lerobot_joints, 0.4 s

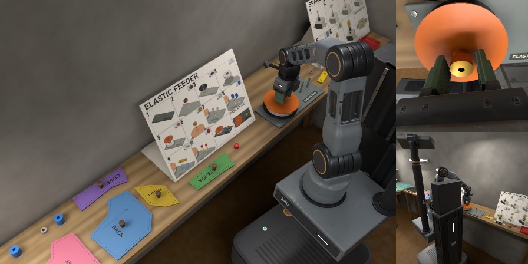R joints 111 11 119 0 50 -35, -73 -351 882, 0 1 -100, -97 -25 0, 40. Torso joints 398. Base. Camera 826 333 1906, -39 -53 -75, -81 58 0
{"j1.pos": 110.7, "j2.pos": 11.4, "j3.pos": 119.3, "j4.pos": -0.1, "j5.pos": 49.6, "j6.pos": -35.1, "grip.pos": 43, "t1.pos": 397.9, "forward.pos": 0.0, "left.pos": 0.0, "turn_left.pos": 0.0}

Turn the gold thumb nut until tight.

{"j1.pos": 110.9, "j2.pos": 11.3, "j3.pos": 119.4, "j4.pos": 0.3, "j5.pos": 49.5, "j6.pos": -85.9, "grip.pos": 43, "t1.pos": 397.9, "forward.pos": -0.1, "left.pos": 0.0, "turn_left.pos": 0.0}
